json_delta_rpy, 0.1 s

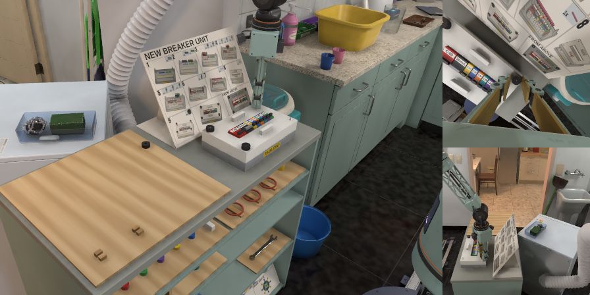R 748 38 929, 0 0 -100, 53 -85 0, 33. Base. Camera 84 1038 1511, 52 -65 -55, -75 -65 6

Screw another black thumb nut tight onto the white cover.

{"arm": {"position": {"x": -0.5, "y": -0.7, "z": -0.1}, "rotation": {"roll": 0.0, "pitch": 0.0, "yaw": 8.6}}}
